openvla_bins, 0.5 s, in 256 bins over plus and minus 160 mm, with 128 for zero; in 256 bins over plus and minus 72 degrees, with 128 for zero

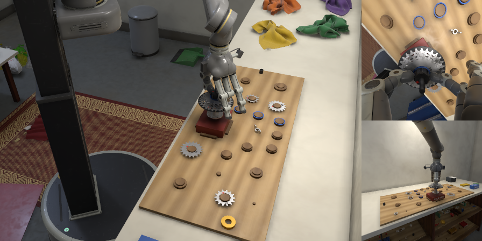R 122 -83 1333, 1 78 63, 53 53 -66, 31, tips 0 -28 158, 30 108 169, 0 26 160, -30 109 169. Base. Camera 924, -1 -77 -64

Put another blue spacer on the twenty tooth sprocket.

128 117 118 128 128 128 66 128 122 129 128 128 128 128 136 130 128 128 128 128 128 128
